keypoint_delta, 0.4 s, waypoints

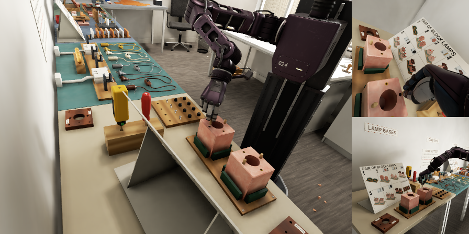R 155 370 543, 0 100 0, -41 0 -91, 0, tips 13 32 104, 20 42 105, 5 45 105, -9 34 52, -18 33 47. Base. Camera 519, 6 57 82, 99 -10 0

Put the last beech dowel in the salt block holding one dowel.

R501513500499499500499499500t500503499i499498499m500498499r500500500l500500501
